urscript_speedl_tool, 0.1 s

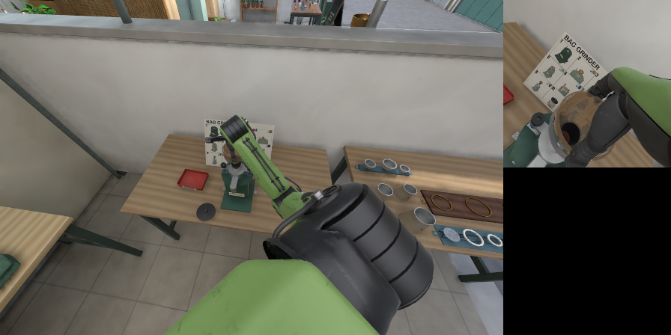R -79 527 491, 0 100 0, -11 0 99, 96, tips 15 -9 124, 21 104 125, 4 101 125, -13 96 121. Base. Head -40 53. Camera 893, 0 80 60, 100 0 0

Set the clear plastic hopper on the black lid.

speedl(in_tool([0.127, -0.008, -0.025, 0.00, 0.01, -0.49]), a=5)
rq_move(40)
set_thumb([0.000, 0.000, 0.000])
set_index([0.000, 0.000, 0.000])
set_middle([0.000, 0.000, 0.000])
set_ring([0.000, 0.000, 0.000])
set_base([0.000, 0.000, 0.00])
set_head([0.00, 0.00])
